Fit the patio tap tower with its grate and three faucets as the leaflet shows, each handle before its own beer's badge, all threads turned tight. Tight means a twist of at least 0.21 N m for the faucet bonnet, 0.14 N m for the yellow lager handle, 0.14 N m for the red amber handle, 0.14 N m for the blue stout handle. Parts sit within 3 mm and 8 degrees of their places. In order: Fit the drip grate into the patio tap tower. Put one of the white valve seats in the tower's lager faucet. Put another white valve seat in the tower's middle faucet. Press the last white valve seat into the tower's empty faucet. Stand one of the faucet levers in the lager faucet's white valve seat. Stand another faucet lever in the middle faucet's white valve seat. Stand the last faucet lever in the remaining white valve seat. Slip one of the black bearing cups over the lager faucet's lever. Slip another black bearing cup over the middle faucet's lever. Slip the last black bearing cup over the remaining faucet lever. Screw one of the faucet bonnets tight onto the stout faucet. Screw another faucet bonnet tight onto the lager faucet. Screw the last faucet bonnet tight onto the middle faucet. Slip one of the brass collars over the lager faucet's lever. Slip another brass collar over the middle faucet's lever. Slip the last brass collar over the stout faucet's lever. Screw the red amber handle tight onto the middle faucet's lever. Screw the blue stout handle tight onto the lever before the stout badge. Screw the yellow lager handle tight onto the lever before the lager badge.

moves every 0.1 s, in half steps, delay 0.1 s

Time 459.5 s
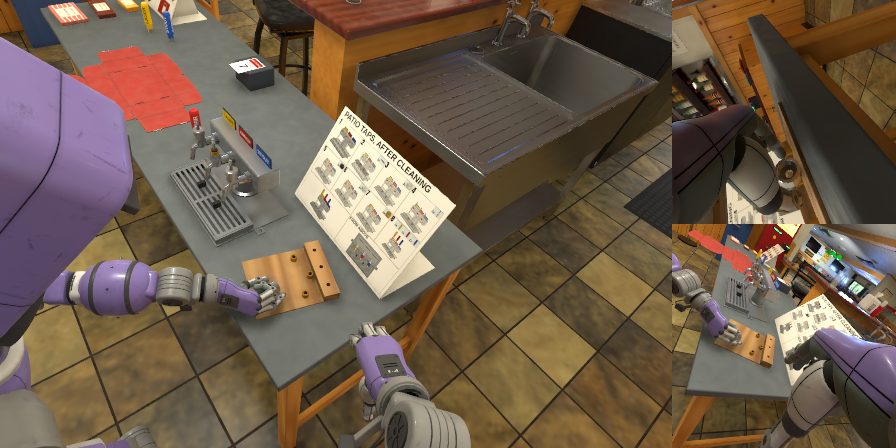C549 R528657310497598518485482597096t515488623i521606624m504606625r488607622e512647217 L484709380564534569426500568028t515483624i515423625m506457574r490460566e363683355

L501494502472500525500
L503492503470500527500
L503492503469502530500
L504494505469502530500
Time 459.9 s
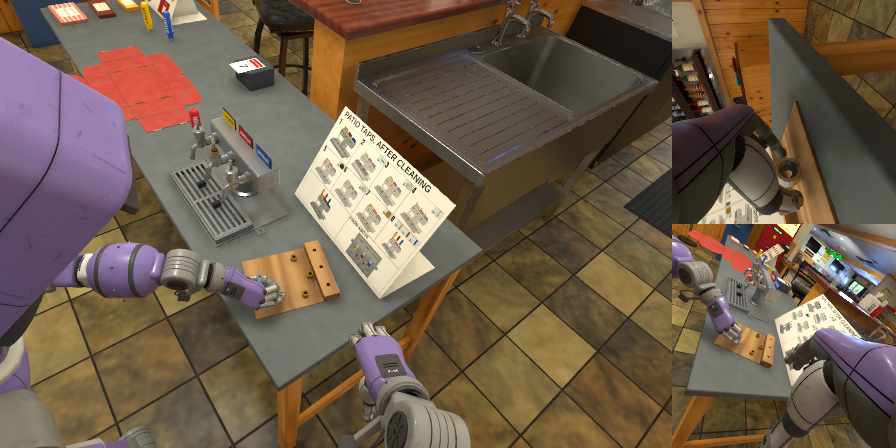C549 R528657310497598518485482597096t515488623i521606624m504606625r488607622e512647217 L484708380556556561426501567028t515483624i515423625m506457574r490460566e366679364

L504496505468500528500
L505494505468500528500e543484534
L505494503470500527500
L505494505471500529500
